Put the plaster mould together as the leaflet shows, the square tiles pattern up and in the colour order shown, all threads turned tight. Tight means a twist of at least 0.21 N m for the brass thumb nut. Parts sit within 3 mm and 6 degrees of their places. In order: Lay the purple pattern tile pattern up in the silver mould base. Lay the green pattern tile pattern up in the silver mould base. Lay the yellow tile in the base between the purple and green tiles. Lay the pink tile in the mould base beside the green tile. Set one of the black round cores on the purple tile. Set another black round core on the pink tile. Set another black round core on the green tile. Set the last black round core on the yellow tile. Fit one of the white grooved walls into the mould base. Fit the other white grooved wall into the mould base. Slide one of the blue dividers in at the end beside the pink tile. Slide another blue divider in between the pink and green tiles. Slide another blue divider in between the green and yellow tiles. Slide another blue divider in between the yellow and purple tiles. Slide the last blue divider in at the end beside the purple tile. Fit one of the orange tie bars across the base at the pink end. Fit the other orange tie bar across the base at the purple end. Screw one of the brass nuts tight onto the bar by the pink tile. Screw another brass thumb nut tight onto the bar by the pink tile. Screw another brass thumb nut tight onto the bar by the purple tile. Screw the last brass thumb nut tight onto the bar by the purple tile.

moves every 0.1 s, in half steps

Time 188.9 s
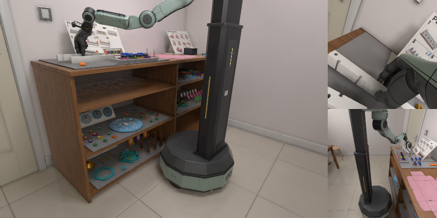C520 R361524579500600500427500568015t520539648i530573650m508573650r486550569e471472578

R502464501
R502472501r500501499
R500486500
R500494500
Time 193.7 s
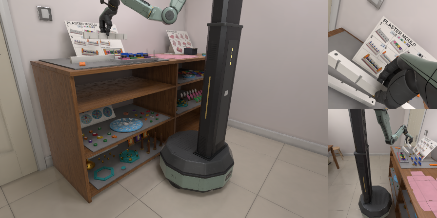C520 R402493597499600500428499570015t520539648i530573650m508573650r486552567e506465589

R585528541
R586528539501502498500
R586528539
R584528538
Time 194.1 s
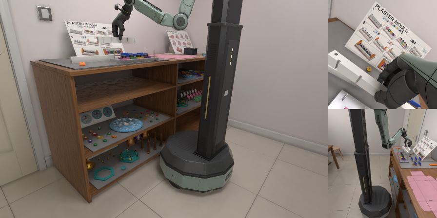C520 R422499606499600500429499570015t520539648i530573650m508573650r486552567e524473593

R581528536
R573524534500502500500
R562520529
R545516522
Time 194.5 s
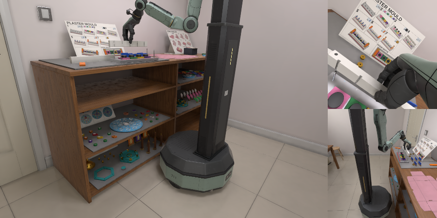C520 R437505613499600500429499571015t520539648i530573650m508573650r486552567e542477595

R531510514
R517504507
hold
hold
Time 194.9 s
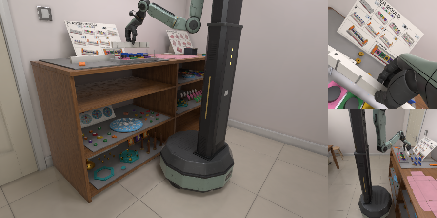C520 R440506614499600500429499571015t520539648i530573650m508573650r486552567e546477596

R500498500501500498500
R500498500
hold
R500502500
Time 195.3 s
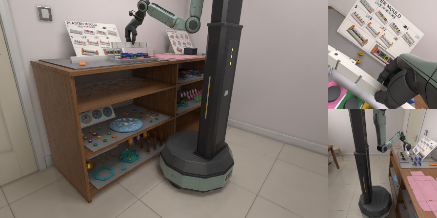C520 R440506614500600501429499571015t520539648i530573650m508573650r486552567e546477596

R500504500
R500504500500498500500
R500502500
R500502500
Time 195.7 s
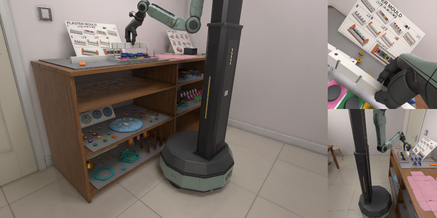C520 R440507614500600501429499570015t520539648i530573650m508573650r486552567e546477596

R500500500501500503500
hold
hold
hold
R498498499
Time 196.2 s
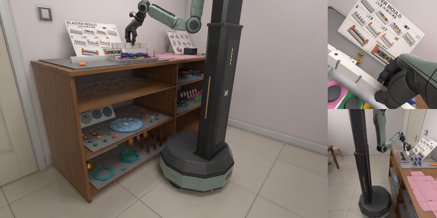C520 R439507614499600501429498570015t520539648i530573650m508573650r486552567e547477596

hold
R498504499501500498500
R500508500
R500510500
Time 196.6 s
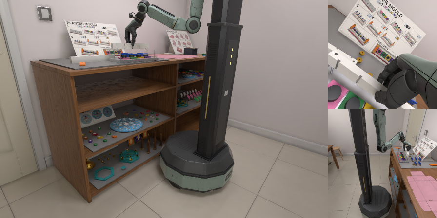C520 R439508614499600501429499570015t520539648i530573650m508573650r486552567e546477596

R502510501
R500508500
hold
hold
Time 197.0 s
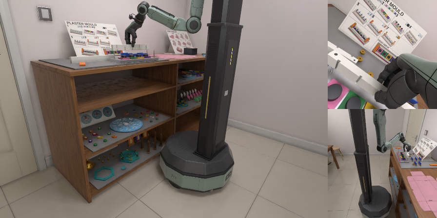C520 R439510614500600501429499570015t520539648i530573650m508573650r486552567e547477596

hold
hold
R502498501499500502500
R502502501
R500508500
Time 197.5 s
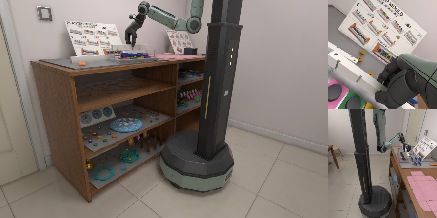C520 R439511614499600501429498570015t520539648i530573650m508573650r486552567e547477596

R500510500
R500510500
R500498500
hold
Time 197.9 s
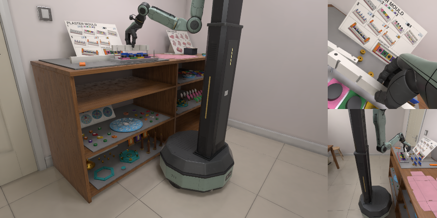C520 R439511614499600501429498570015t520539648i530573650m508573650r486552567e548477596

hold
hold
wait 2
R497500501
hold
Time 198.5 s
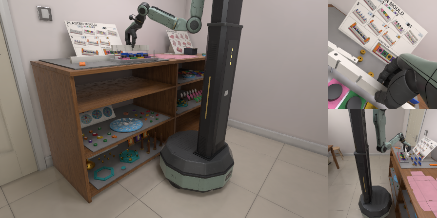C520 R439511614499600501429498570015t520539648i530573650m508573650r486552567e547477596

R499502497
R502502497
R501502498
R499504502
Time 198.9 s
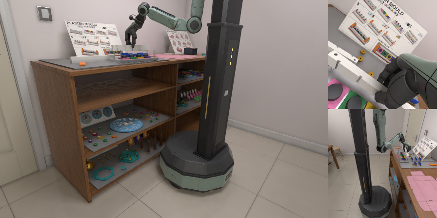C520 R439511614499600501429498570015t520539648i530573650m508573650r486552567e548477596

R500504500
R504504498
R502506501
R500506504
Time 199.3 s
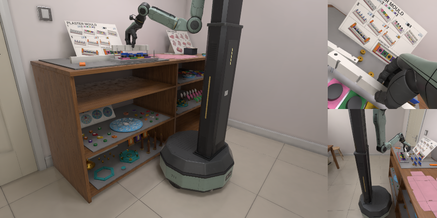C520 R439511614498600501429498570015t520539648i530573650m508573650r486552567e548477596

R502508501
R504506498
R501500498
R499498502
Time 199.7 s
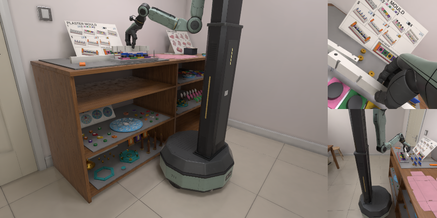C520 R439513614499600501429498570015t520539648i530573650m508573650r486552567e548477596

R499498502
hold
hold
R500510500t501523493i499488496m499489496
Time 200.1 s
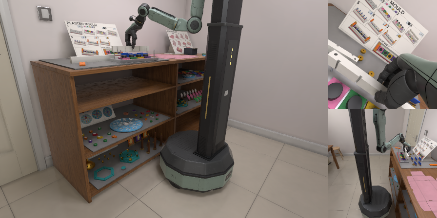C520 R439513614499600501429498570015t520539648i530573650m508573650r486552567e548477596

R500520500t501520493i499489496m499490496
R501522498t501518494i499490496
R500522500i499491497m500491496
R500524500t500517495i499492497m500492497
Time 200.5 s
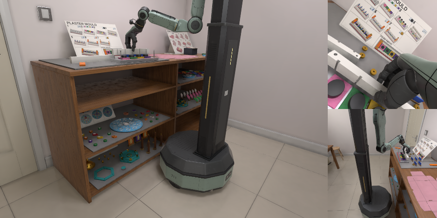C520 R439518614499600501429499570015t520538648i531573650m508573650r486552567e549477596

R500522500t500516496
R500522500
R500520500t500516495i498493498
R500514500m499493497
